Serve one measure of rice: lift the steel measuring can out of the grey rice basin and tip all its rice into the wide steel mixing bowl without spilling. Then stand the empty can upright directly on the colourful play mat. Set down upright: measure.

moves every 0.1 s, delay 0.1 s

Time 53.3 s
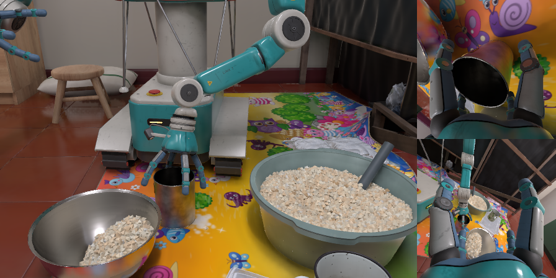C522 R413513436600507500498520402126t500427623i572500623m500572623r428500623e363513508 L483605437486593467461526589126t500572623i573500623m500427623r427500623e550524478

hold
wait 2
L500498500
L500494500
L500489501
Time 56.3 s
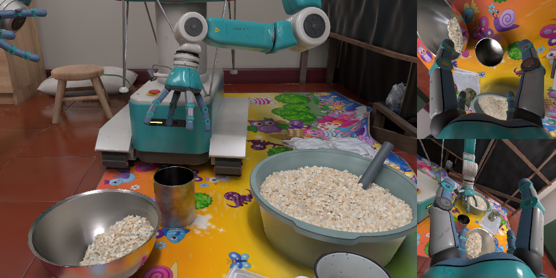C522 R413513436600507500498520402126t500427623i572500623m500572623r428500623e363513508 L485570444487593467462526589126t500572623i573500623m500427623r427500623e562523480

done
